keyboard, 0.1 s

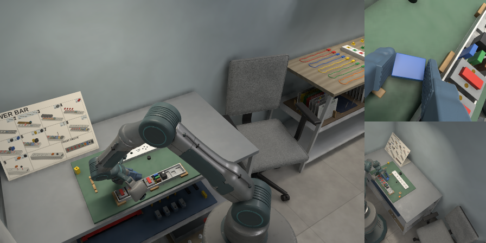R -186 1028 843, 46 75 47, 80 -12 -59, 40. Base. Camera 1862, 1 64 77, 100 -1 0

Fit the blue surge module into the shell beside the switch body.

> x8
